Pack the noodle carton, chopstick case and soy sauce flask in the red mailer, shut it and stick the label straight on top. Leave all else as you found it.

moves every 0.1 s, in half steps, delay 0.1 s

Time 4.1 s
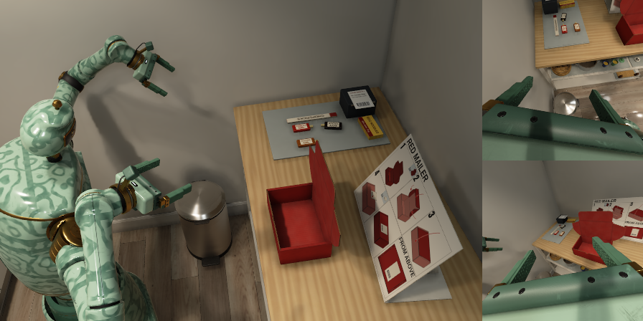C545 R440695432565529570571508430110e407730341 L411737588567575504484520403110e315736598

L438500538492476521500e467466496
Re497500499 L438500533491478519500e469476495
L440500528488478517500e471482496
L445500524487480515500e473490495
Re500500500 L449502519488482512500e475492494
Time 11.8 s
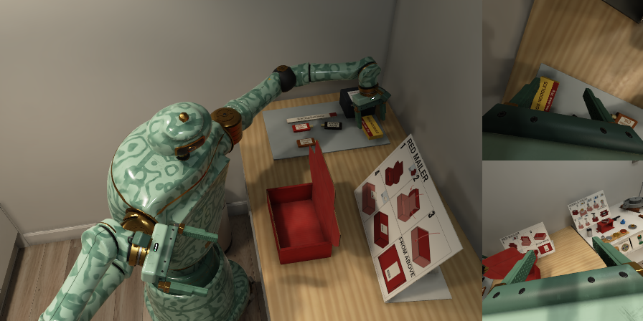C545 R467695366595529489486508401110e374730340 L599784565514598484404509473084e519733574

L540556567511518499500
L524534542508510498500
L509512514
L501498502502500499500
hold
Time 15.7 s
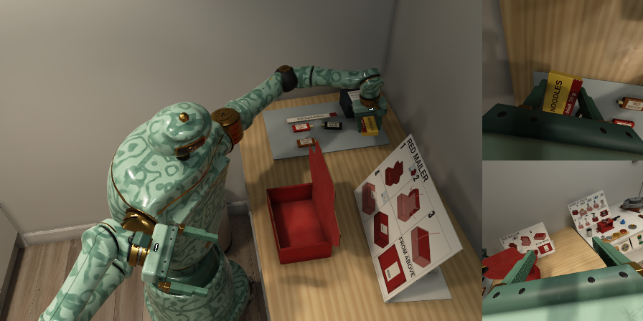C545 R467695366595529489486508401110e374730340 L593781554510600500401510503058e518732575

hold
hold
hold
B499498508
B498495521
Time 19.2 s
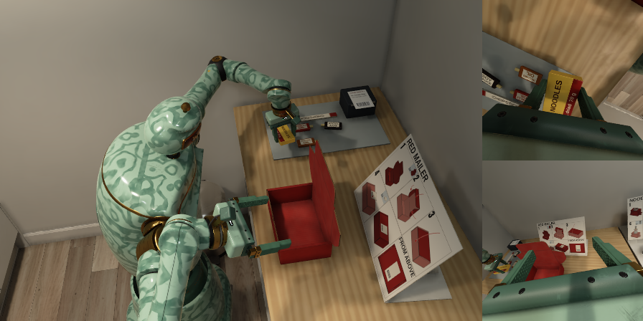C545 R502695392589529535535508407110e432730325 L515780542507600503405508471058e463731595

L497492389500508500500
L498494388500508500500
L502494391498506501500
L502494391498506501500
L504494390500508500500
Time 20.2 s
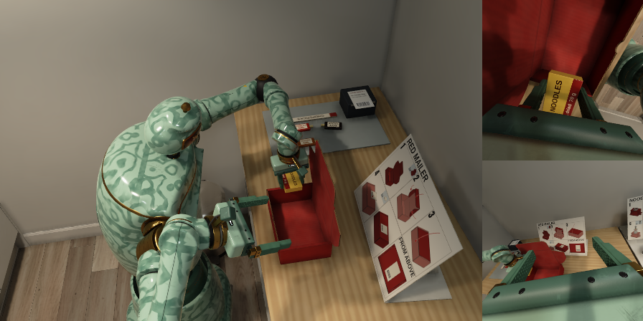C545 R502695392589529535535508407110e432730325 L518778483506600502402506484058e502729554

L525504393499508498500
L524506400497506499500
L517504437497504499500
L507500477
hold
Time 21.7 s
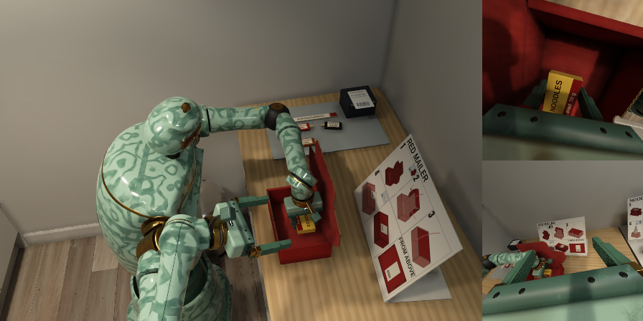C545 R502695392589529536535508407110e432730325 L525798460507600501401507488058e508739532

L504532494500500500512
L501514497
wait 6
L498498501
hold
hold
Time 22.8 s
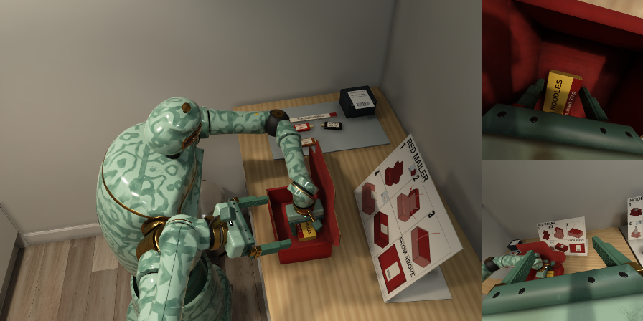C545 R502695392589529536535508407110e432730325 L526804459507600501401507488070e507744530

hold
L494460505
L489420510
L484402514499498498500
L482408524499496498497
L480430551496486497500
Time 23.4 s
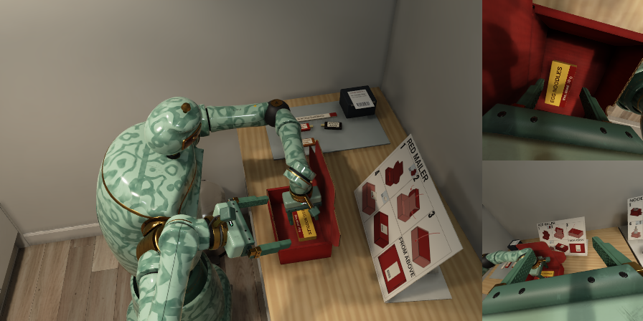C545 R502695392589528536535508407110e432730325 L523786462508600500401508487067e508733534

L477454579496478495497e483488581
L479472596496472495500
L481484602494470496497
L484492602493470494500
L490498606493468494497
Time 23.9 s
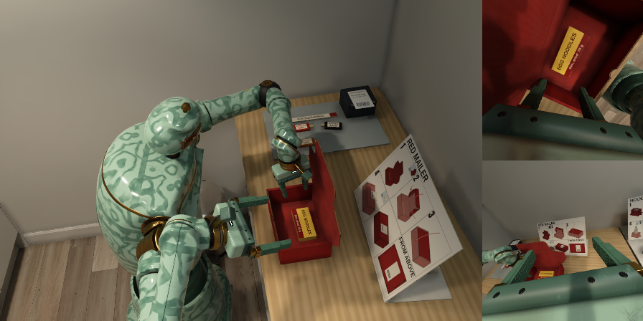C545 R502695392589528536535508407110e433730325 L518778487513599497408511463061e499732560

L496500605493468494500
L499504606495470494497
L504506607495470494500
L508508607493468494497
L513510604493468494500
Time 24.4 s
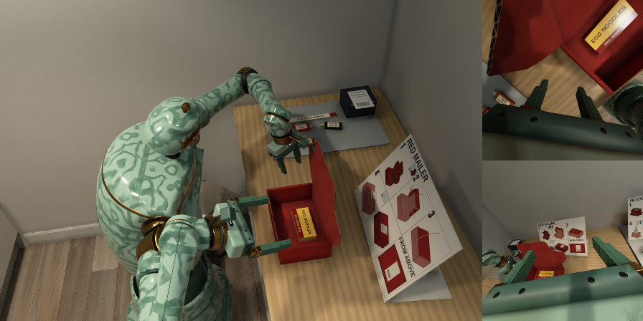C545 R502695392589528536535508407110e433730325 L519779512520598495421513440052e484735580

L516512605495470494497
L518514604495470494500
L520514603493468494497
L523516602492468493500
L526516603494470492497
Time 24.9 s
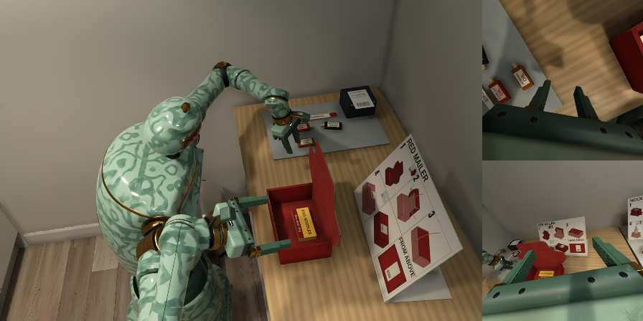C545 R502695392589528536535508407110e432730325 L524783540527596495443511419046e462737595

L527516600495470494500
L529516599494470492497
L531518600494470492500
L531518600492470493497
L532518597492470493500
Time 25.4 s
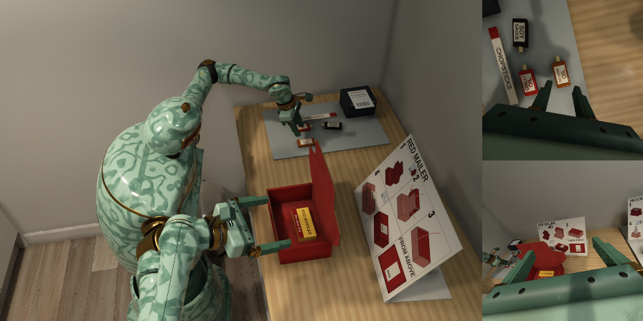C545 R502695392589529536535508407110e432730325 L532788567534594497468508406037e448736600

L534520597494468492500
L537520598494468492500
L539520597492470493500
L539520597492470493500
L534518588495472494497
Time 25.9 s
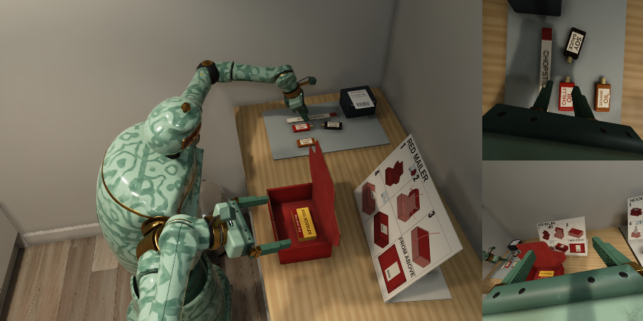C545 R502695392589529536535508407110e432730325 L542794594540592500497502400037e447737600

L521510554497482495497
hold
L502500499
hold
hold
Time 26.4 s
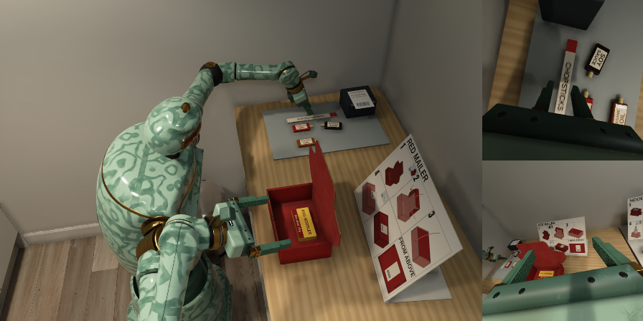C545 R502695392589529536535508407110e432730325 L545796603542591503508500400034e450739599

hold
L499498498
hold
hold
L504510498500498500500
L509522496500496500500
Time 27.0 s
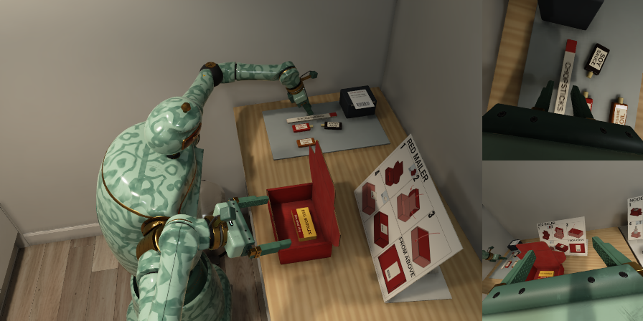C545 R502695392589529536535508407110e432730325 L545796603542591503508500400034e450739599

L510528493500496500500
L508526494500496500500
L510524498
L509522500
L507514501
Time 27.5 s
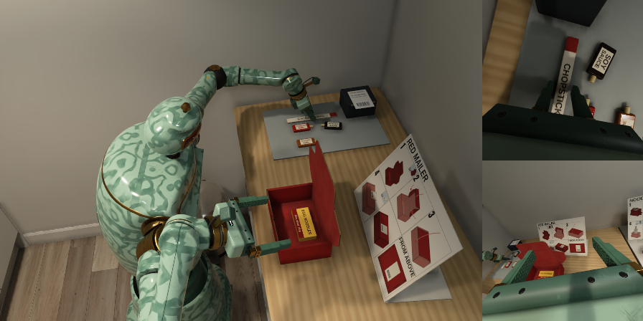C545 R502695392589529536535508407110e432730325 L548804602542591505511500401034e454742598

hold
hold
L498498501500500500484
hold
hold
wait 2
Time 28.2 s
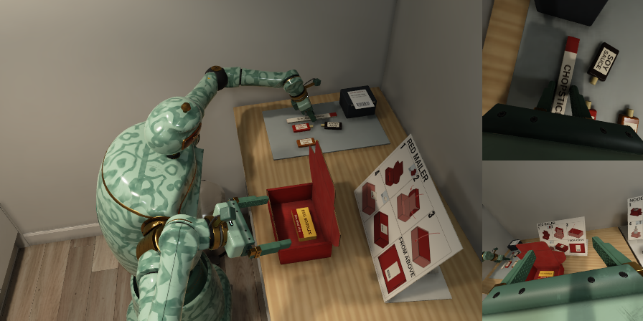C545 R502695392589529536535508407110e432730325 L549804602542591505511500401023e454742598

hold
hold
L500500500500500500493
L500500500500500500504
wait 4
L496466495500502500500
L490434489500504500500
L470424468498514501500
L449438447497524504500
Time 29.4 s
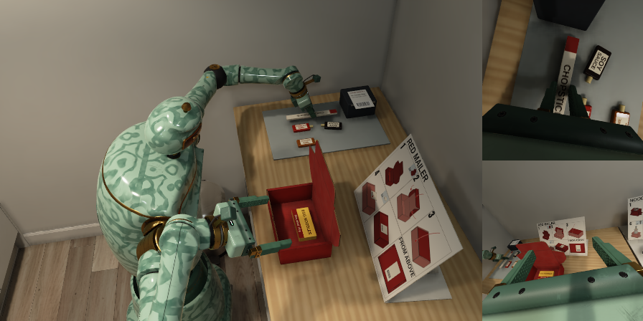C545 R502695392589529536535508407110e432730325 L548798601542591504509500400023e452740599

L439448431497530504500
L435454422496532502500
L436460415495532503500
L438464410495532504500
L442470405495534504500
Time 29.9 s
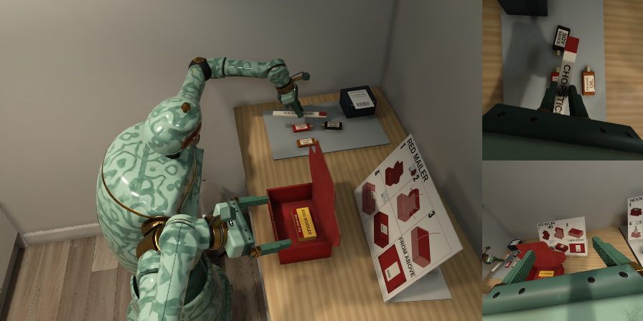C545 R502695392589529536535508407110e432730325 L533784583540591492484498401023e439734602

L445474402495534504500
L450478402495534504500
L453480399495534504500
L458484396495532504500
L460488391497534504500
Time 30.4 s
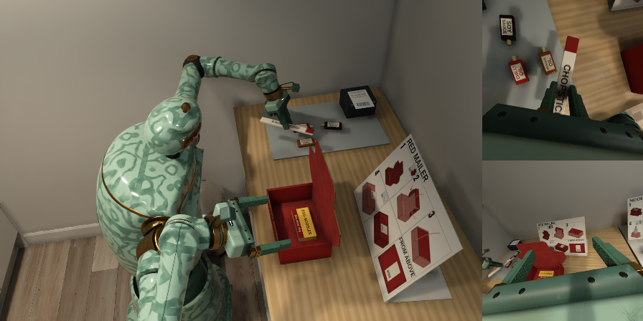C545 R502695392589529536535508407110e432730325 L519777558533592478456494411023e436732602

L464492391496534502500
L471494390495532503500e557512493
L475496390495532504500e571512487
L480498390495534504500
L481502389495534503500
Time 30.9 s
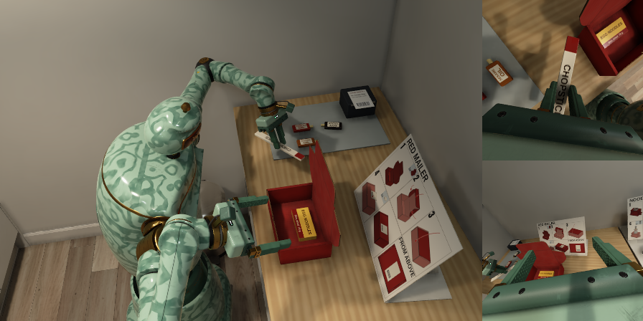C545 R502695392589529535535508407110e432730325 L509775526521592466429490430023e454736598

L487504391496532502500
L491506392496532502500
L496508387495532503500
L501508389495532503500e597514428
L506508391496532502500
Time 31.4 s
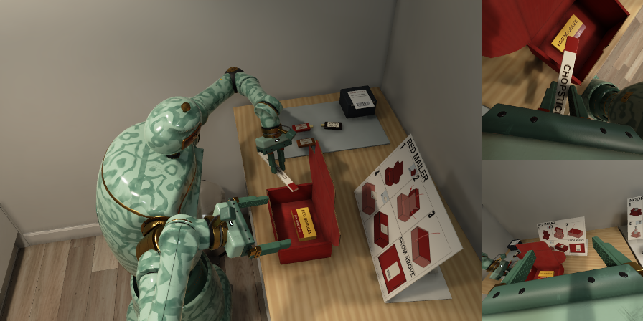C545 R502695392589529535535508407110e432730325 L507776499509591460413487452023e475740588

L514508392496532502500
L519508394495532503500
L524510396495532503500
L527510406496528502500
L519504441496518500500
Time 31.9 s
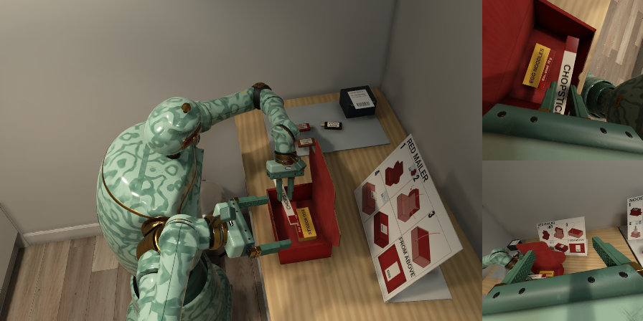C545 R502695392589529535535508407110e432729325 L510779471493590457403483481023e497743564

L506500480
hold
hold
hold
hold
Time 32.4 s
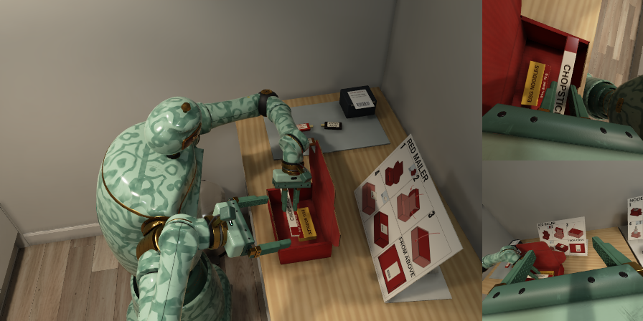C545 R502695392589529536535508407110e432730325 L512780463489589456402483489023e500744557

L499522498
L498546496
L496562495
L493566499
L494566501
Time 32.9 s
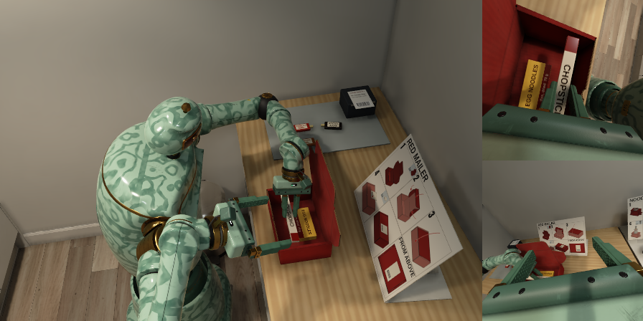C545 R502695392589529536535508407110e432730325 L512790462489589456402482489023e499750557

L494564501
L496550500
L496534500502498499510
L498516501502500499508
L500504500500500500500
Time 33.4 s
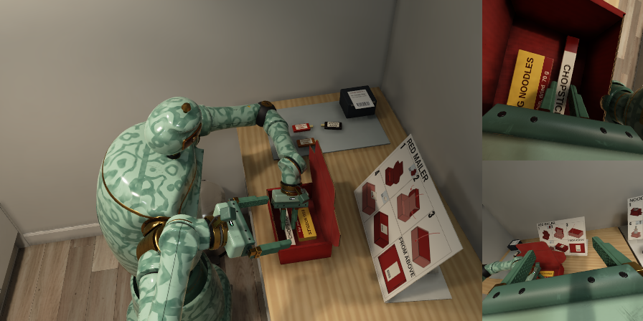C545 R502695392589529536535508407110e432730325 L511803462489589456402483488031e497756557

hold
L498498501
hold
hold
hold
L502460514
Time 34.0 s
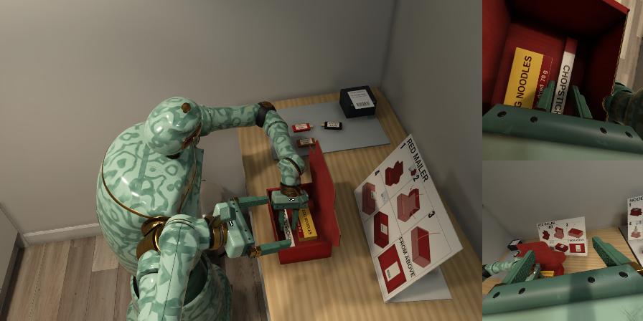C545 R502695392589529536535508407110e432730325 L511804462489589456402483488031e497756557

L503420530
L503402539
L502410546500496500503
L503430567502486499500
L504454589504478498504
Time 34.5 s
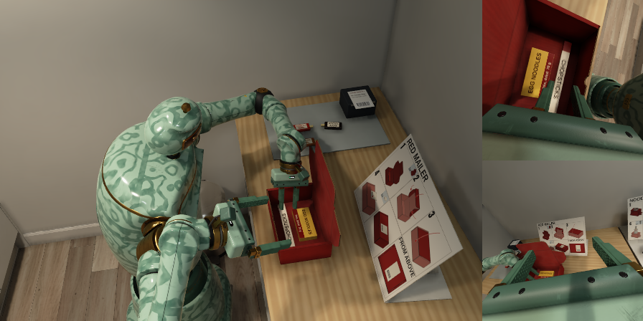C545 R502695392589528536535508407110e432730325 L512784472491589456402483486034e496746563

L509472604504472498500
L513486609504470498503
L519498612503468496500
L523504611503468496504
L529508610504470498500
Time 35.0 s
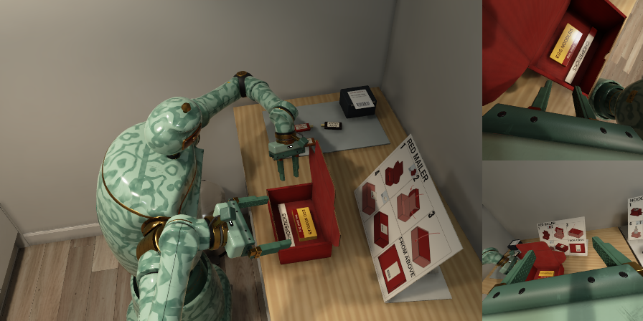C545 R502695392589528536535508407110e432730325 L516779500506590458410487459045e480741584

L533512608505470497503
L539516607505468497500
L542516604505468496503
L545518600505468496500
L547520601503468496504
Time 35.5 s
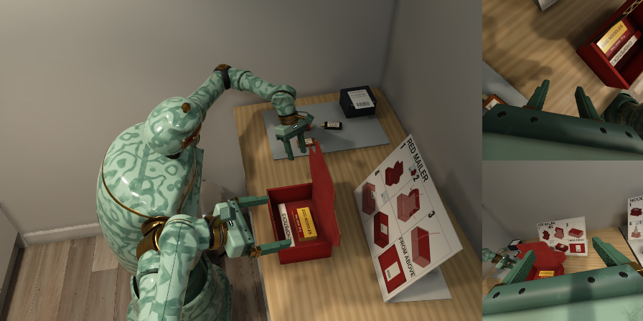C545 R502695392589529536535508407110e432730325 L526783528519591464425491435050e462739595

L552520602503468496500
L553520599505470496503
L557520597505468496500
L558520595503468496504
L561520593503468496500
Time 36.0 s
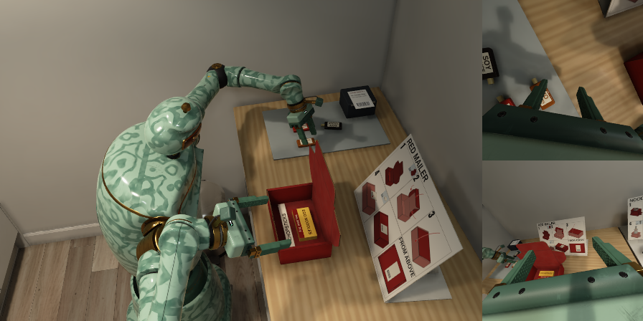C545 R502695392589529536535508407110e432730325 L541789555531591474446494416062e456740597

L563520592505468496500
L565518591505468496500e527506487
L566518588505470496500e536506483
L568518588505468496500e547506478
L564518580505470496503e550510474
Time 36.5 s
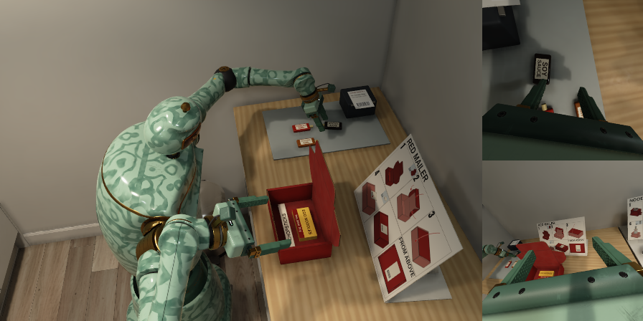C545 R502695392589529535535508407110e433730325 L558794580539591487472498404061e463742594

L541510549503482496500
hold
L502496499502498499500
hold
hold
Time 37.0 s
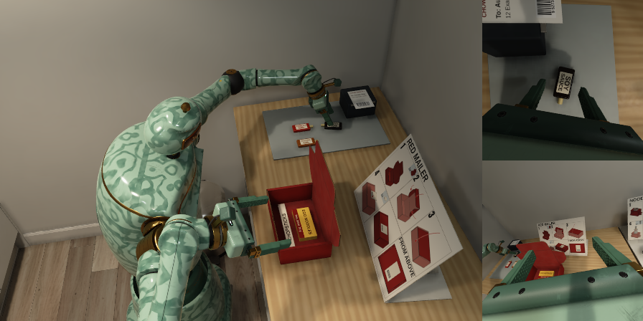C545 R502695392589529536535508407110e432730325 L565796589541591493484500401064e470743591

hold
hold
L507516497
L514534496
L514532498500498500500
L510520498
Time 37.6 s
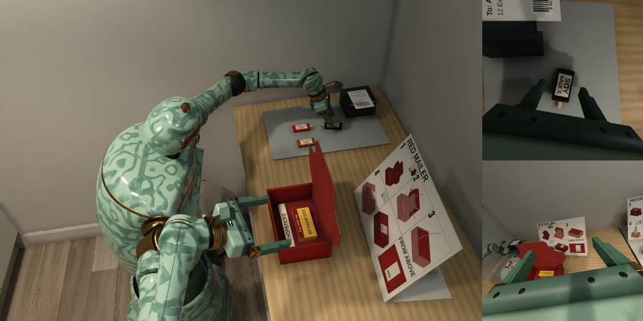C545 R502695392589529536535508407110e432730325 L567800588541591493483500401064e471744589

L506514499
L506514499
L504510498
hold
hold
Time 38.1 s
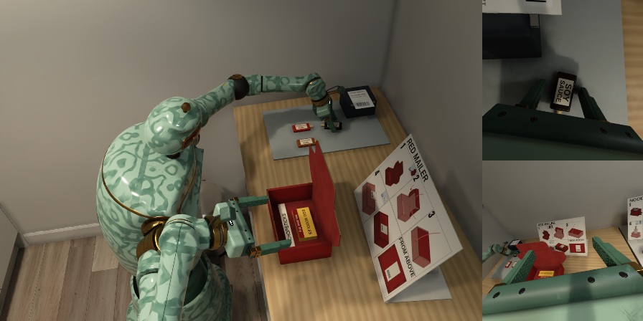C545 R502695392589529536535508407110e432730325 L569805588541591493484500401064e474747587

L498498501500500500467
hold
hold
L500500500
hold
L500500500500500500493
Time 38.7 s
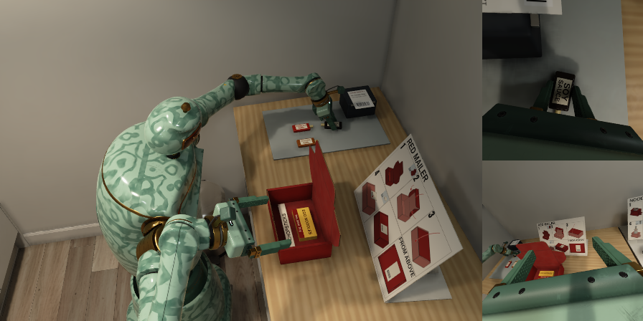C545 R502695392589529536535508407110e432730325 L569804588541591494484500401037e474747587

L500500500500500500504
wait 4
L496466495500502500500
L490436487500504500500
L469432462500514500500
L447450434502524499500
L437464417500530500500
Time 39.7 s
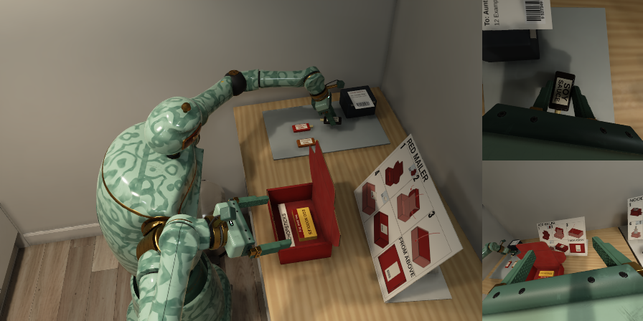C545 R502695392589529536535508407110e432730325 L566795584541591492480501402037e470743590

L432472411498532501500
L433476408500532500500
L433478408500532500500
L434480407498534501500
L434480405498534501500
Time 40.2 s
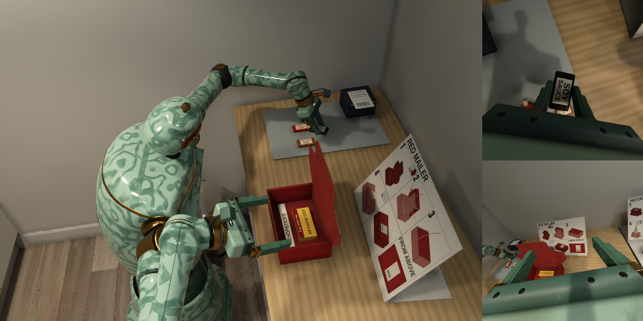C545 R502695392589529536535508407110e432730325 L547786559538590481451502413037e458739597

L435482404500532500500
L439484403501532502500
L444484398501534502500
L445486397500534500500
L449488396500532500500
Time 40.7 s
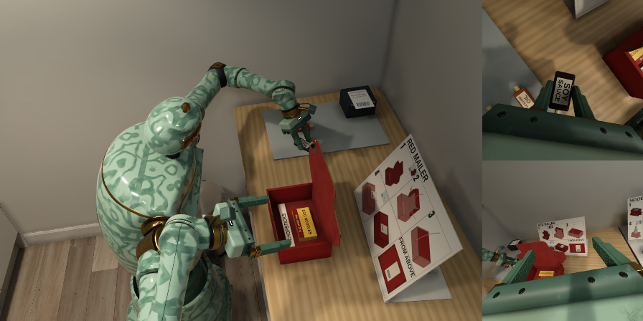C545 R502695392589529536535508407110e432730325 L532782535532591472430502429037e458739597

L455490395498532501500e549500477
L463492392500532500500
L467492392500532500500
L474494388500532500500
L482496387500532500500
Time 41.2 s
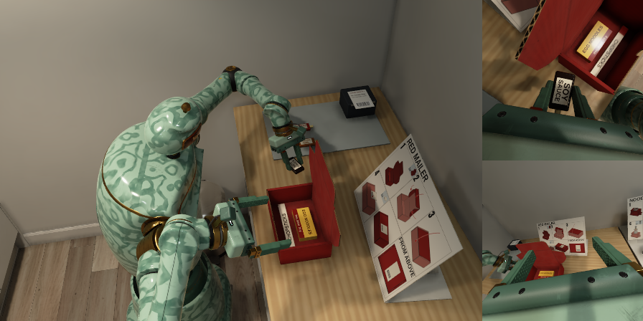C545 R502695392589529535535508407110e432730325 L521780507522591464412503452037e472740589

L492500389500532500500
L499500390499532498500
L507502388497532499500
L513504397497528499500
L511502438499518498500
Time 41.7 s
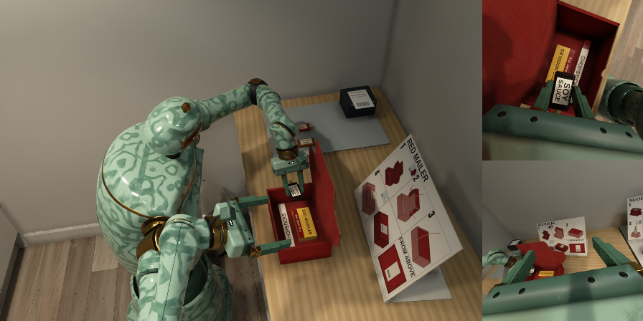C545 R502695392589529535535508407110e432730325 L519780477511591460402503481037e494741569

L505498478
hold
hold
hold
hold
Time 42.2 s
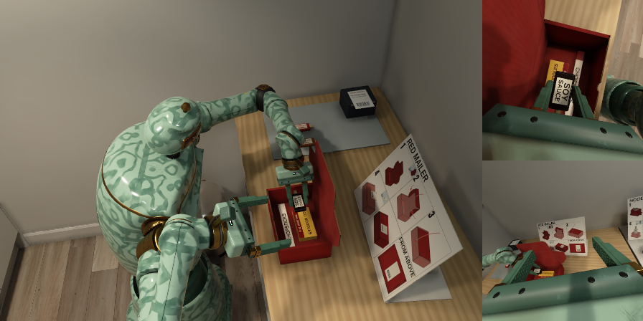C545 R502695392589529536535508407110e432730325 L520780469508591458401504489037e498742561

L506530493
L510560484
L512572479
L513568481
L508556485
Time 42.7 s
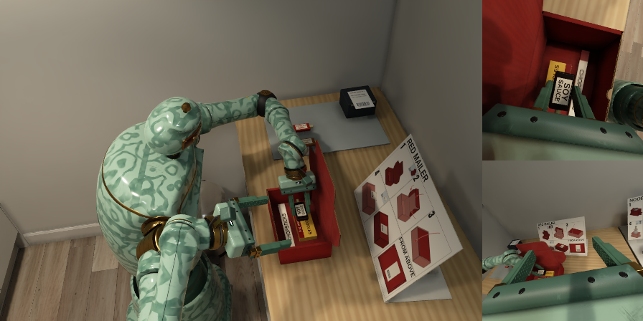C545 R502695392589529536535508407110e432730325 L522791466508591459401503489037e499747559

L507540490500500500513
L502520495
hold
L500498500
hold
